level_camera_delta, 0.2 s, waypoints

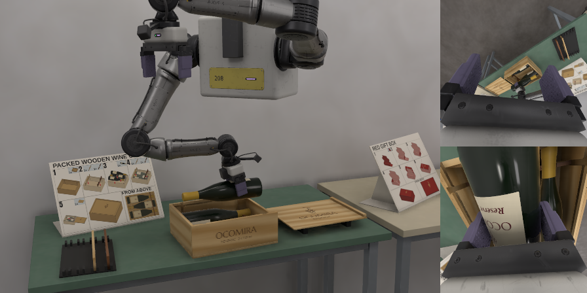R 51 564 1874, 20 97 10, 36 2 -93, 74. L -128 85 1247, 0 100 0, -85 0 52, 94. Base. Camera 748, -1 21 98, 100 2 0

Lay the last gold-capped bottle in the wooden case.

R497498496498499499490 L500500500 B500500500
